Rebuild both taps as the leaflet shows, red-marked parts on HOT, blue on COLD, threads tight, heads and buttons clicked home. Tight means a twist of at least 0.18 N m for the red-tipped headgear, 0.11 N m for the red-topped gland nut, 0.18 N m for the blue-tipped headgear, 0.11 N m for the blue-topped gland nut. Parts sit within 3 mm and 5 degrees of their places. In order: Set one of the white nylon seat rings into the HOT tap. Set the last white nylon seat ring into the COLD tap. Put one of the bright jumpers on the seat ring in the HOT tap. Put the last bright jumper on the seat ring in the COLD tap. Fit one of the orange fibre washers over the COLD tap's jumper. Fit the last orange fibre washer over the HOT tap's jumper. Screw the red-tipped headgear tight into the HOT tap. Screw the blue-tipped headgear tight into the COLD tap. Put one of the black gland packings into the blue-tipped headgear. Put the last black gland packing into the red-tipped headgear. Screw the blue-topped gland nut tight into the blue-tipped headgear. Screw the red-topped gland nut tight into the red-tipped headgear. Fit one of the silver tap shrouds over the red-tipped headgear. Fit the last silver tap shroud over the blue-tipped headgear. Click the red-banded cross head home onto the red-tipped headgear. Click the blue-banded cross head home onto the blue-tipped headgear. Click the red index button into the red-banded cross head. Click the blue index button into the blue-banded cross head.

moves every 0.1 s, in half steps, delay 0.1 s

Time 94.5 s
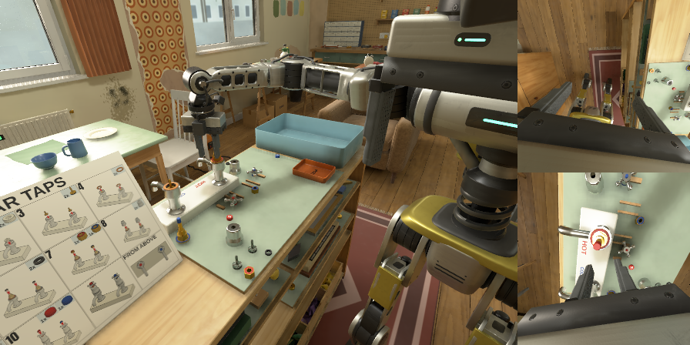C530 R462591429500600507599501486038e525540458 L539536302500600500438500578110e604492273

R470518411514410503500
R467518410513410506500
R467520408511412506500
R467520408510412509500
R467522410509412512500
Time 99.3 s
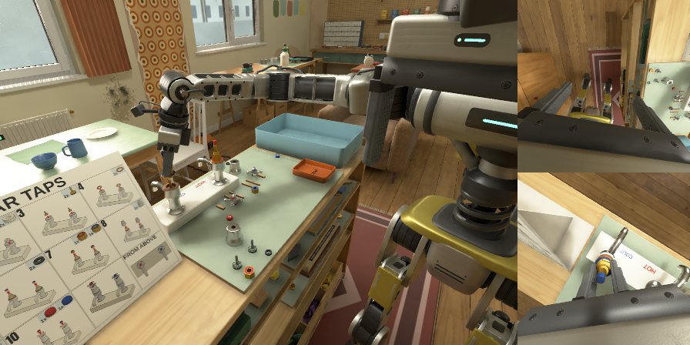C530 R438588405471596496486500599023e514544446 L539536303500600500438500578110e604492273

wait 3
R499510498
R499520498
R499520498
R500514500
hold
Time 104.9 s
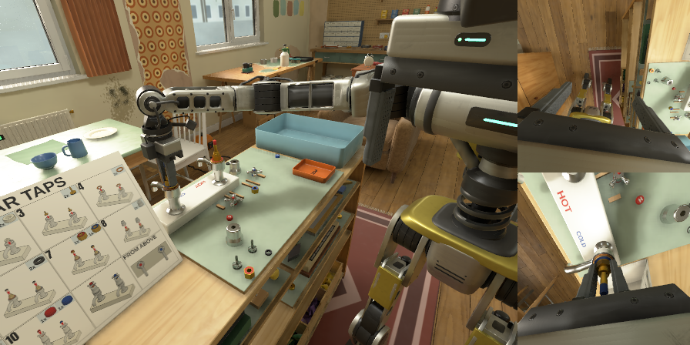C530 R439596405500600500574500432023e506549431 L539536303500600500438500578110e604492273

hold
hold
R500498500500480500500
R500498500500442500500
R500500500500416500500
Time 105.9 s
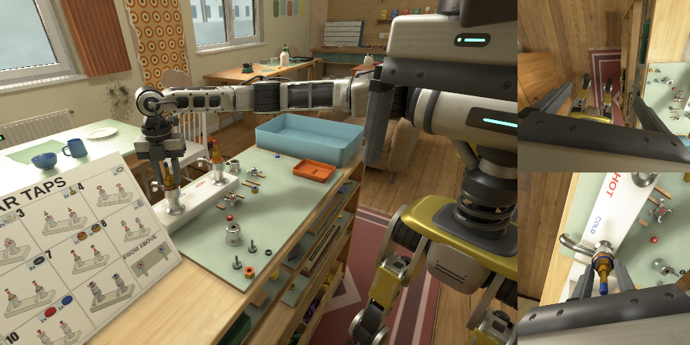C530 R439596405500600500597500523035e506548431 L539536303500600500438500578110e604492273

R500500500501406502500
R501500502500406500500
R500500500500406500500
R500500500500406500500
R500500500500426500500
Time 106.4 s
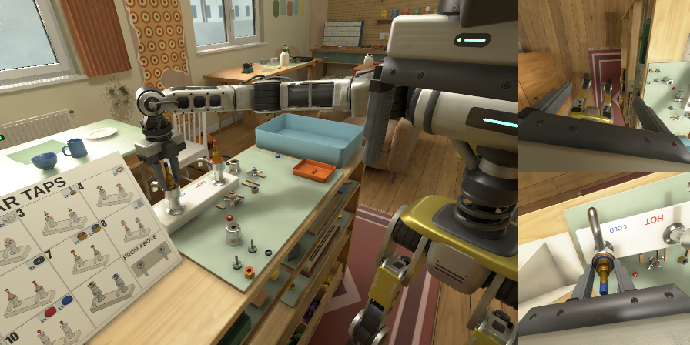C530 R439596405500600500545500589035e506548431 L539536303500600500438500578110e604492273

R498500501500462500500
hold
hold
R500500500500502500465
hold
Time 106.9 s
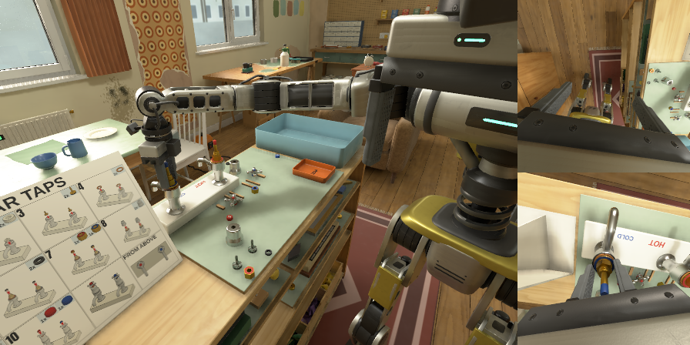C530 R438596405500600500521500598035e506548431 L539536303500600500438500578110e604492273

hold
hold
R499500498500520500500
R499500498500558500500e500496500
R499500498500584500500
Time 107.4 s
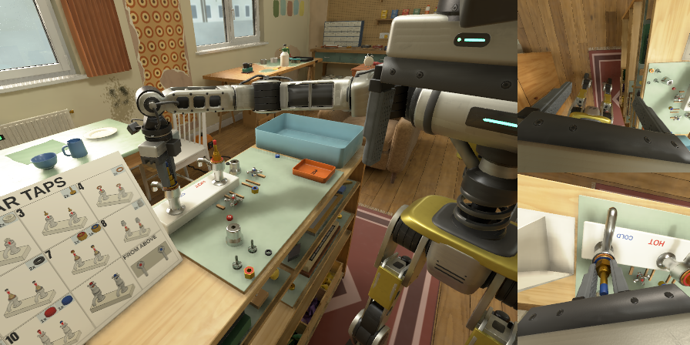C530 R439596405500600500533500595023e506547431 L539536303500600500438500578110e604492273

R499500498500594500500
R499500498500594500500
R499500498500594500500
R499500498500596500500
R499500498500596500500
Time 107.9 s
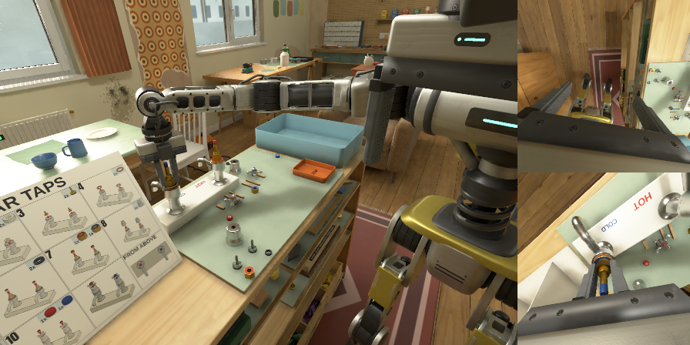C530 R439597405500600500593500537023e506548431 L539536303500600500438500578110e604492273

R499500498500594500500
R499500498500594500500
R499500498500596500500
R499500498500596500500
R499500498500574500512
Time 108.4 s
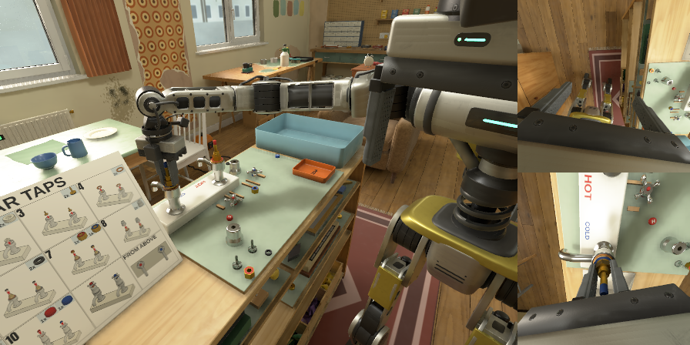C530 R439597405500600500588500452023e506548431 L539536303500600500438500578110e604492273

R499500498500536500500
hold
hold
R500500500500480500500
R500500500500442500500
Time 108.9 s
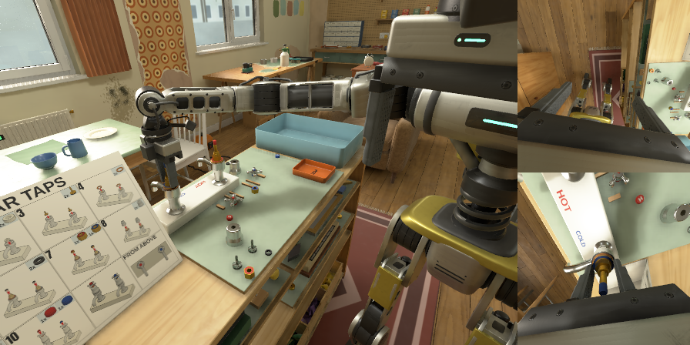C530 R439597405500600500575500433035e506549431 L539536303500600500438500578110e604492273

R500500500500414500500
R500500500500406500500
R500500500500406500500
R500500500500406500500
R500500500500406500500
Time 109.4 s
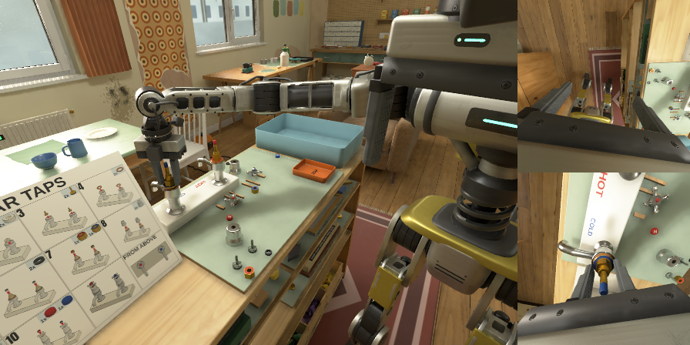C530 R439597405500600500600500506035e505548431 L539536303500600500438500578110e604492273

R500500500500406500500
R500500500500406500500
R500500500500406500500
R500498500500406500500
R500498500500406500500
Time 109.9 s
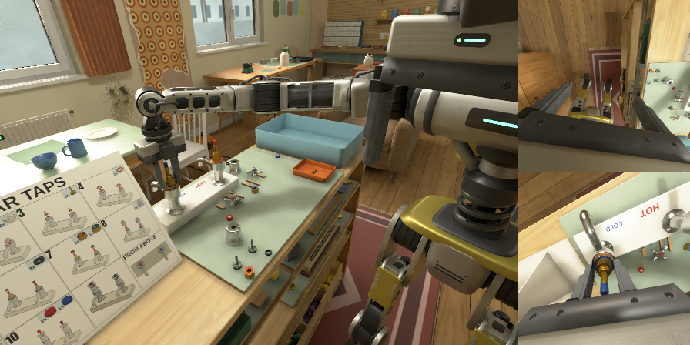C530 R439597405500600500560499580035e506548431 L539536303500600500438500578110e604492273

R500500500500426500500
R500500500498464501500
R500500500500490500500
hold
R500500500500500500465
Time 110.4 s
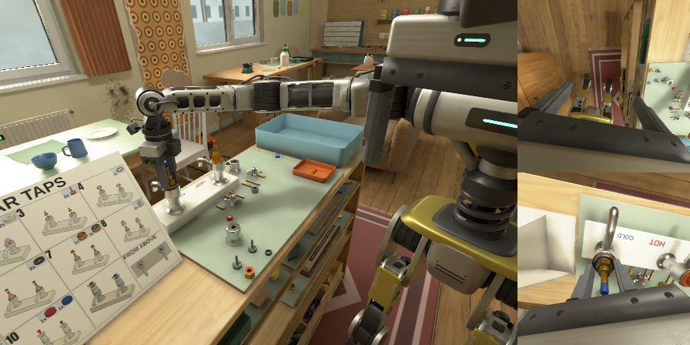C530 R439596405500600500521500598035e506548431 L539536303500600500438500578110e604492273

hold
hold
hold
R499500498500522500500
R499500498500558500500e500494500
